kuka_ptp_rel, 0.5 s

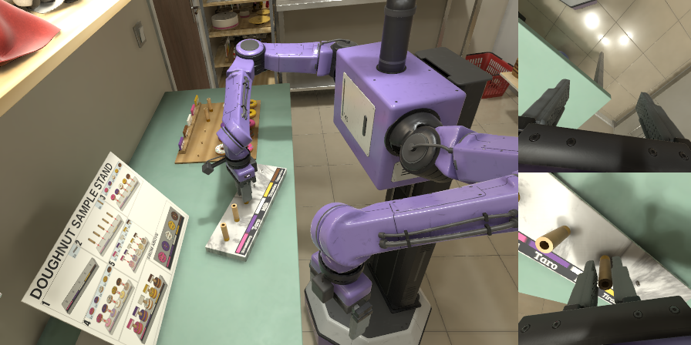R joints 97 21 76 99 -57 -93 -93, 451 -11 62, 0 0 -100, 30 -95 0, 23. L joints 31 125 146 127 89 89 -172, 334 440 171, 0 0 -100, -34 94 0, 94. Torso joints 778. Base. Camera 472 741 780, -7 -76 -65, -98 18 -10

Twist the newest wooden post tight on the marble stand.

R: PTP_REL {A1 -0.85, A2 0.58, A3 0.92, A4 0.36, A5 -0.68, A6 -0.40, A7 -0.18}
R: GRIP(9.4)
L: PTP_REL {A1 -0.03, A2 -0.01, A3 0.09, A4 -0.02, A5 0.00, A6 0.06, A7 -0.01}
